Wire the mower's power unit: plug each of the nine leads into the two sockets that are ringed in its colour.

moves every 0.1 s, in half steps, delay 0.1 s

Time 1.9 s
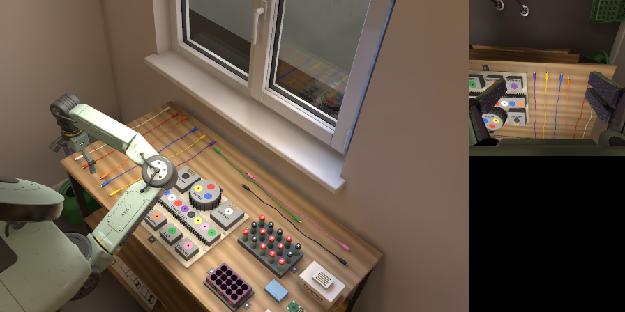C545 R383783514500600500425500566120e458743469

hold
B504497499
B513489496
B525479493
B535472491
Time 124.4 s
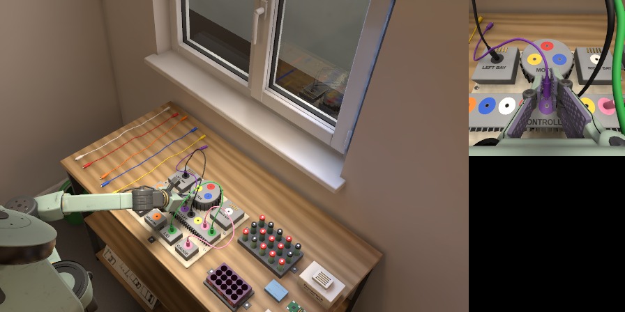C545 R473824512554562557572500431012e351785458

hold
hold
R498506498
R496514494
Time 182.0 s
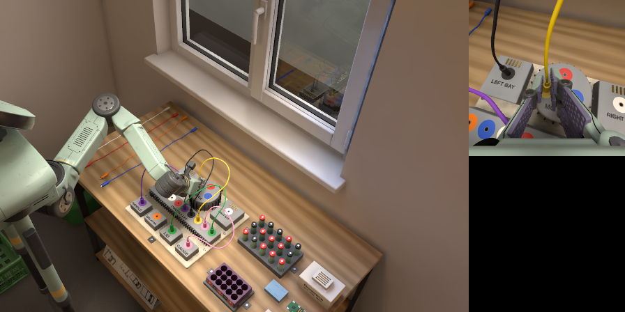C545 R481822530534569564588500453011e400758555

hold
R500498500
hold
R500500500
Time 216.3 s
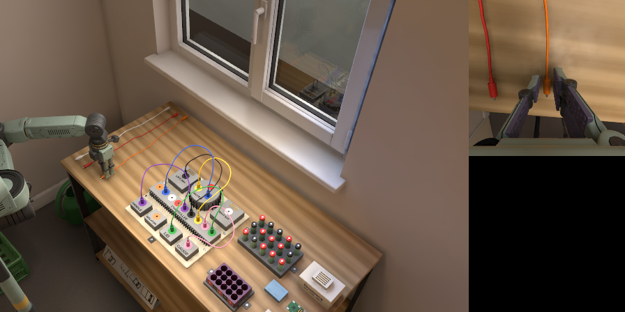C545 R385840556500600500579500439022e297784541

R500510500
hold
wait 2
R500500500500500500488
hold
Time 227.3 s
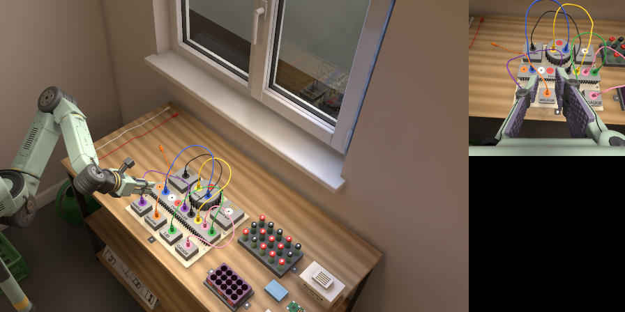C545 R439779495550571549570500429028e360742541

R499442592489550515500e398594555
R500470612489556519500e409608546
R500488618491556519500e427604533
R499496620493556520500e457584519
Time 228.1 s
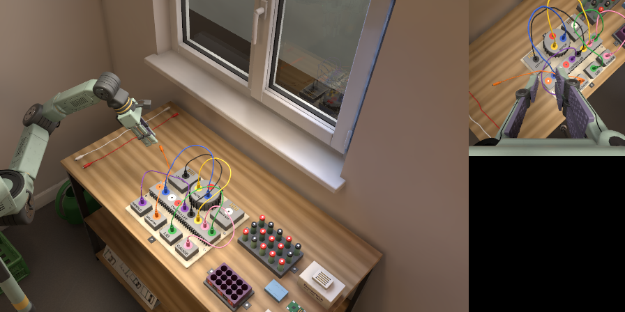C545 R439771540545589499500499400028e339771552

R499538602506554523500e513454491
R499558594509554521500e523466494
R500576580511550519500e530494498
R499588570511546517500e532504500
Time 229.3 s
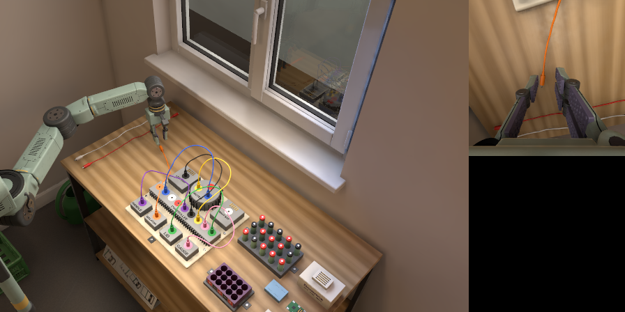C545 R437825590501600497412499453028e357775551

R501566518508514503500
R501546508504506500500
R500524502502502500500
hold
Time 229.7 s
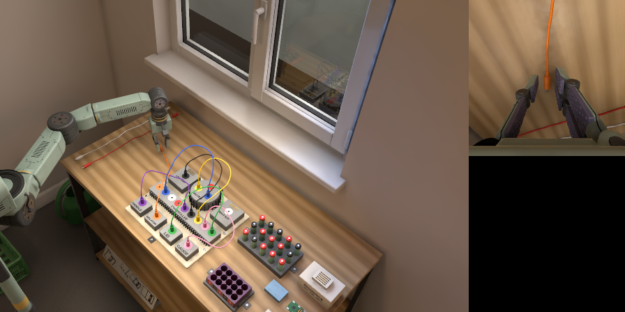C545 R437835593500600500409500459028e357779551

hold
hold
R500510500500498500494
R500522500
R498526500
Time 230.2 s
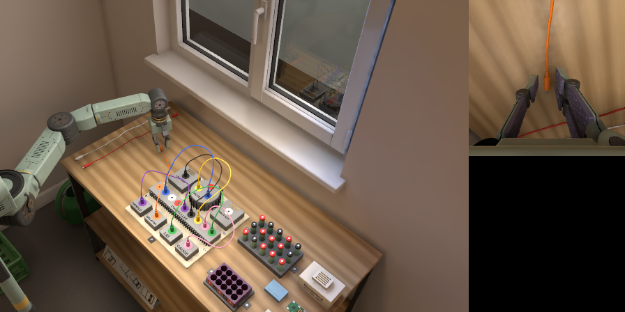C545 R437837593500600500409500458026e357780551

R498522500
R500514502
R500510500
R500506500
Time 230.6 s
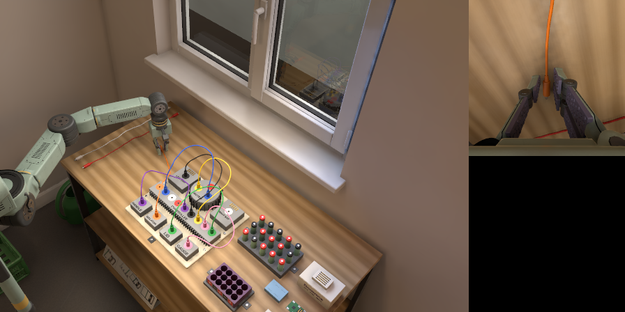C545 R437841593500600500409500458022e357782552

hold
hold
hold
R500500500500498500488
hold
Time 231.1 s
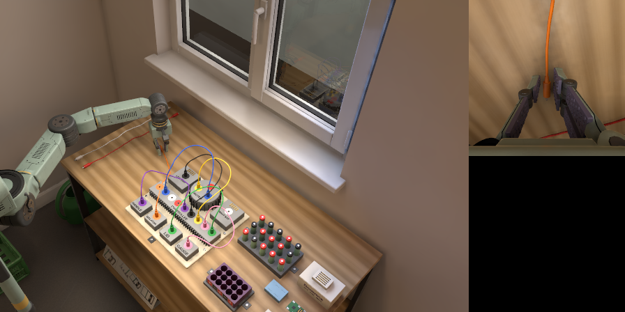C545 R437842593500600500409500458022e357782552

hold
hold
hold
hold
R500500500500500500497
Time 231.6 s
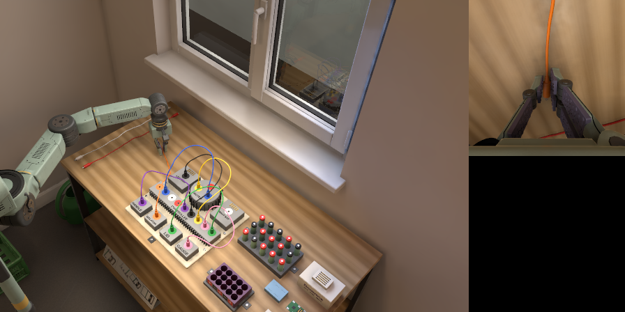C545 R437842593500600500409500458012e357782552

hold
hold
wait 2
R503468492498498500500
R505436482496492498500
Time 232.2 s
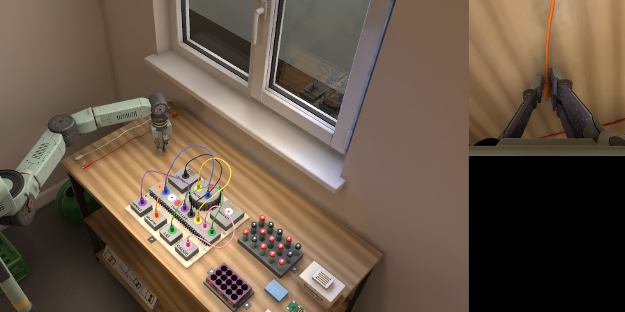C545 R437842593500600500409500458012e357782552

R506414470494478496500
R505406460488464493500
R505402452485454489500
R502402446483448485500
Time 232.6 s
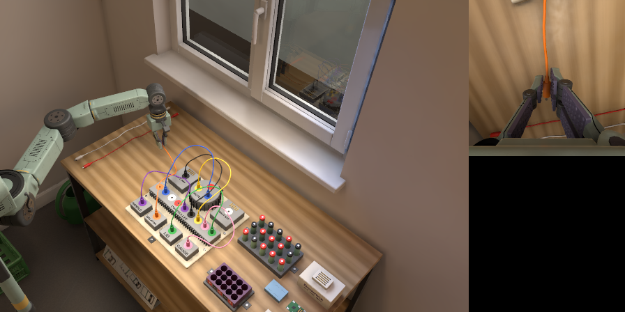C545 R438825587503600495417500444012e355775552

R500404446483446483500
R502406446483446483500
R502406446485444481500
R500404444487444479500
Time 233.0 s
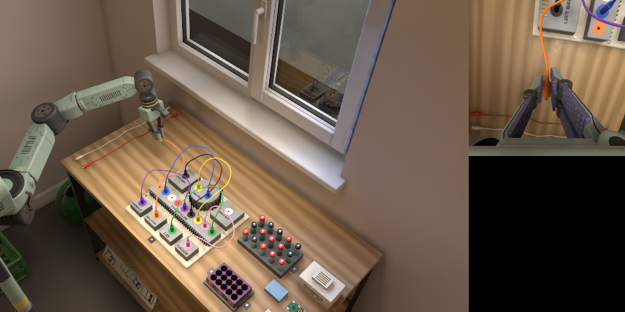C545 R439802574521597488450501413012e343767551

R498406444492444477500e444476494
R500406442494442477500
R500416440496442476500
R499426434498440474500
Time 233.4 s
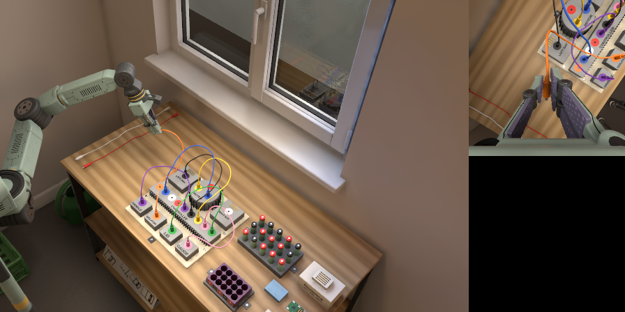C545 R439784563538592495485501401012e333762550

R499448430500438474500
R499468426502436474500
R502492422506436474500e477460480
R501514424510438477500e512488499
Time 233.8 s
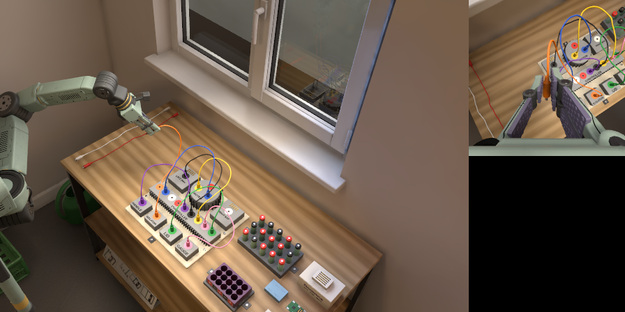C545 R439771546554582522536501407012e321750544

R501546432512440479500e545500509
R502574442513442481500e571508515
R501594458513450485500e581504512
R500606470511458489500e586500506
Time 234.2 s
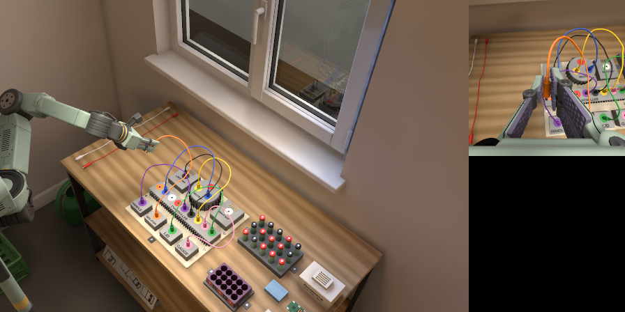C545 R439780533550571549569501428012e329750546

R499612480511466491500
R501616484509470493500
R504614496504480496500
R509606509502488498500
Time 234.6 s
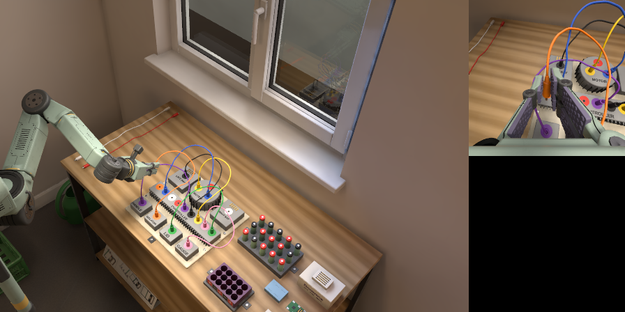C545 R439807528539562568587500450012e352754547

R518584531
R527554548
R525528550
R517510537
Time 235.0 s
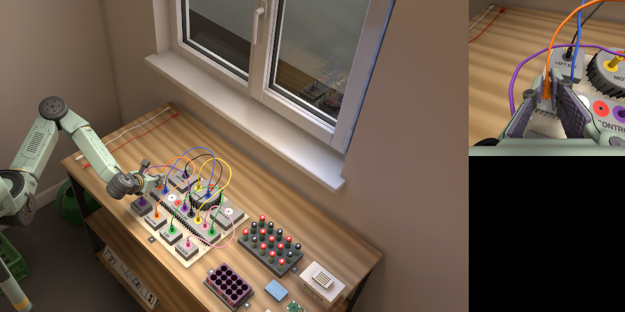C545 R443822534537561570588500453012e355760549

R511500521
hold
hold
R500500502
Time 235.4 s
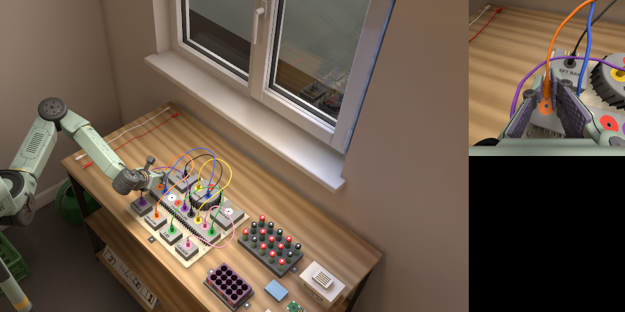C545 R445824539537562569588500453012e354761549

R500502500
R498508496
R496516494
R496516494
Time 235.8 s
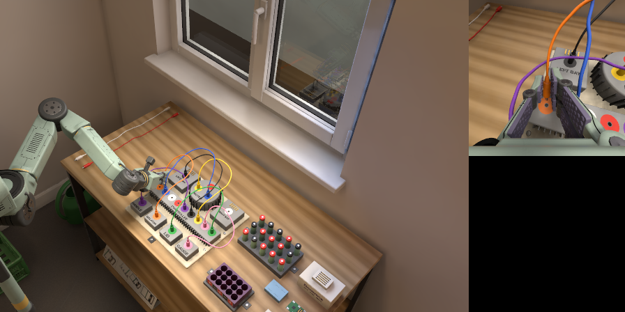C545 R445825538537562569588500453012e354762550

R496510494
R496506494
R496506494
R497506492
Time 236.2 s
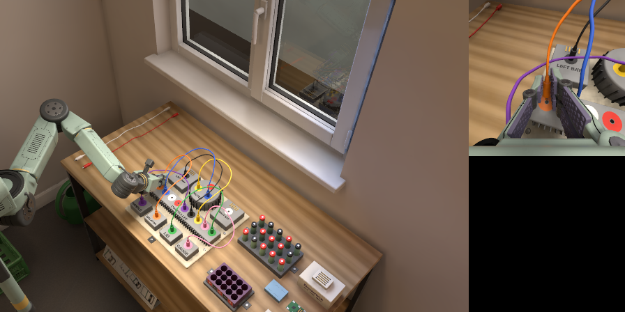C545 R444827537537562570588500453012e355763550

R497502492
R495500488
R493498485
R491500485e502494498
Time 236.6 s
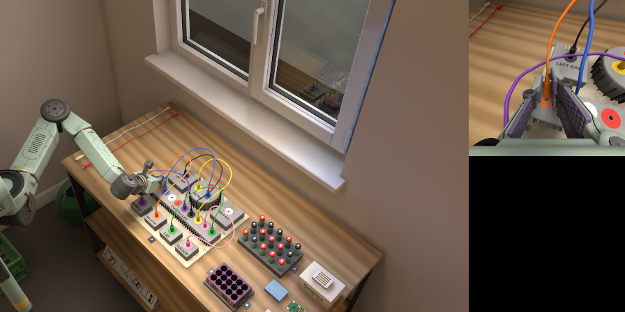C545 R444826536537561570588500453012e355763550

R491502485e502492498
R491504485
R493506485
hold
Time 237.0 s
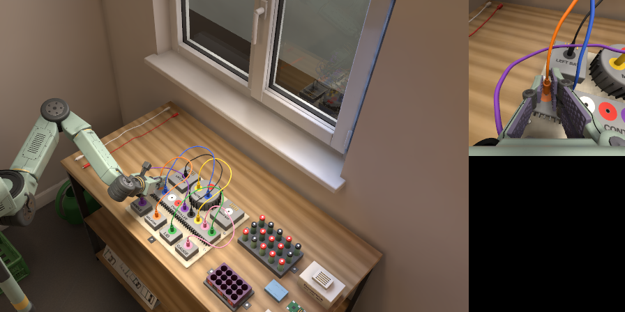C545 R443826534537561570588500453012e356762549

R496504496
hold
hold
R498504498
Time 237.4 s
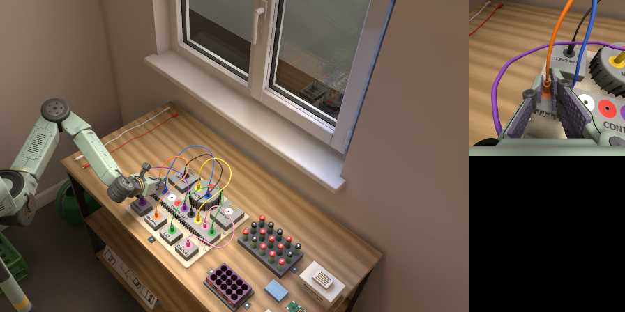C545 R442826533537561570588500453012e356762549

hold
hold
hold
hold
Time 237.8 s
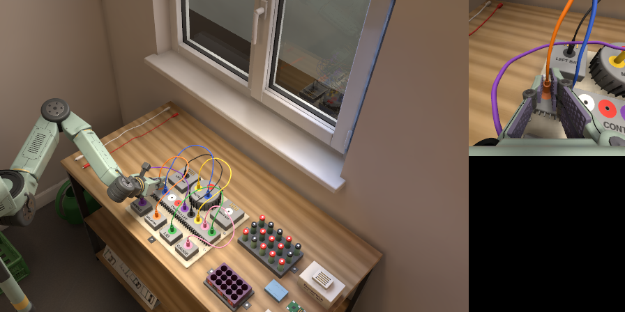C545 R442826533537561570588500453012e356762549

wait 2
R498504498498500502494
R500506500498500502494
R500508500500500502494
R500512500
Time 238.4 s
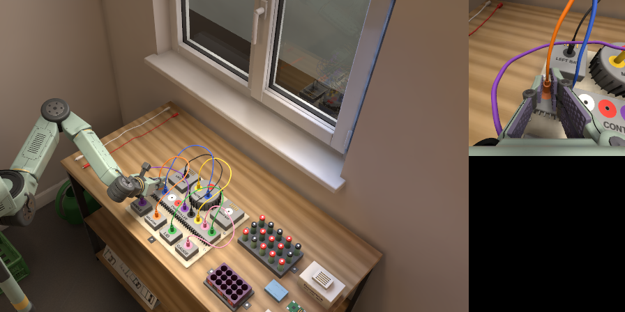C545 R442826533537561570588500453012e356762549

R500516500
R498518500
R498520500
R500520500
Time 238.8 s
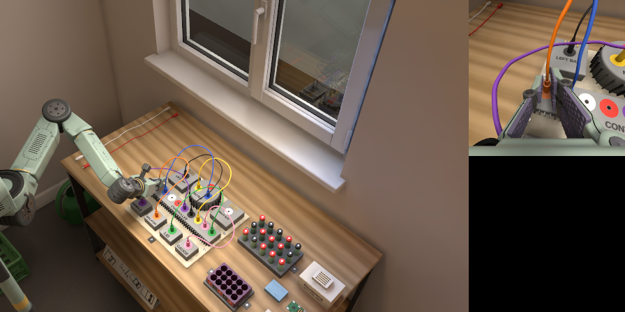C545 R442827533537560570588500453011e357763549

hold
hold
R500510500
R500502500
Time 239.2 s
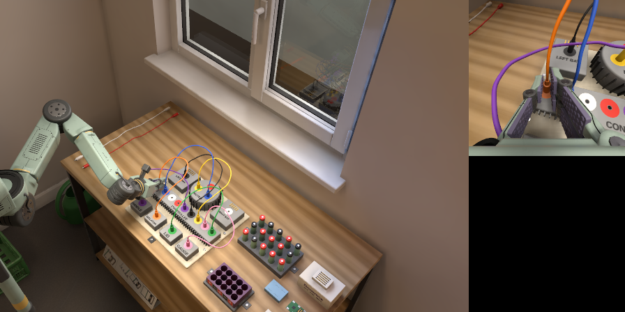C545 R442828533537560571588500453011e357763549

hold
hold
hold
R500500500498500500511
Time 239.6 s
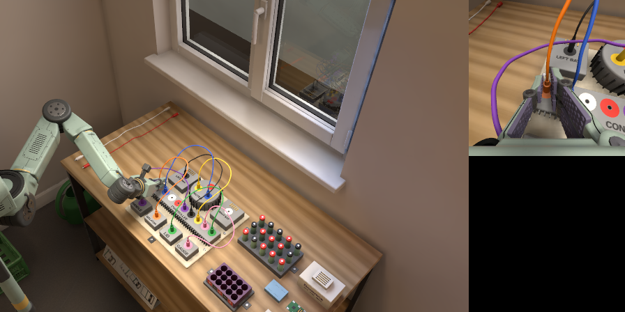C545 R442828533537561570588500453011e357763549

R500500500500500500500
hold
hold
R500498502
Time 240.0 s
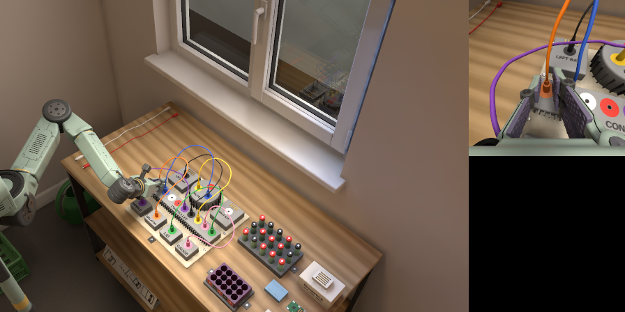C545 R442828533537561570588500453022e357763549

hold
hold
hold
R489474481500500500505
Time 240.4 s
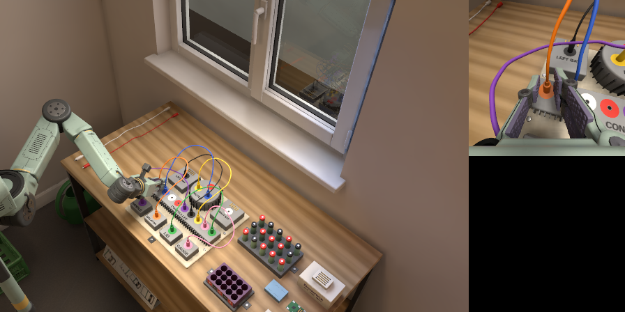C545 R442827533537561570588500453023e357763549

R479444462498500500500
R471414460496502502500
R470398472494502506500
R475388490489504507500
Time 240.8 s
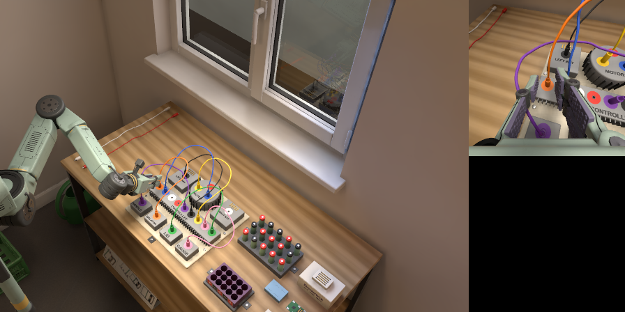C545 R438814527537563568588500452028e354758548

R475384506487504507500
R464390522483506509500
R447408534481508513500
R424450551477508514500
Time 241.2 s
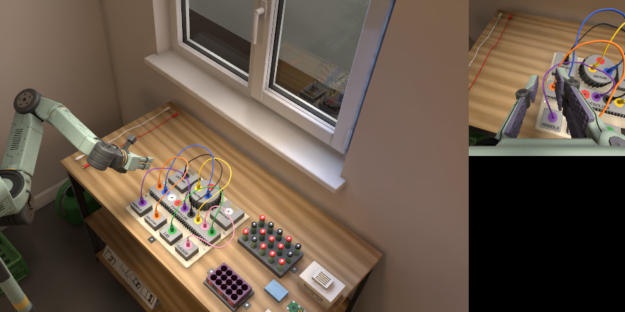C545 R430790529535572560586500449028e340750547

R410500558475508514500
R407536562475510516500
R412552558477510518500
R414562556477508518500
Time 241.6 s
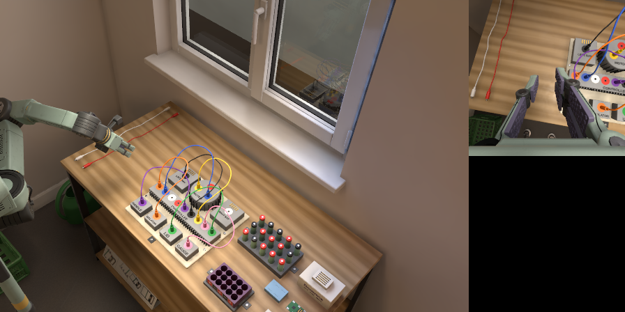C545 R409793542529587541581500442027e310764545

R412566556477508518500e421576478
R414566554477508518500e434566475
R416564552479508519500e432528465
R414566554479508519500e439508462
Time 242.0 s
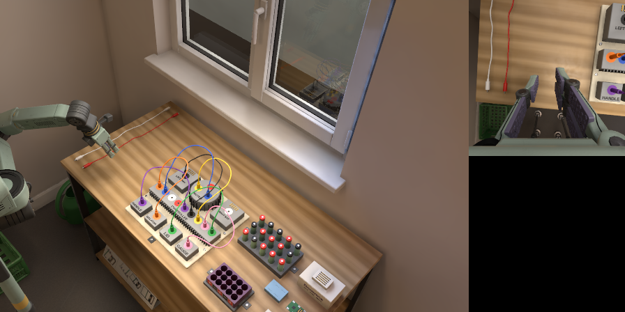C545 R393805552520595525578500437028e297776541

R414564554479508519500e454510469
R416568554478508521500e471522480
R420570550480510521500e477502482
R433572541483508517500e481488485
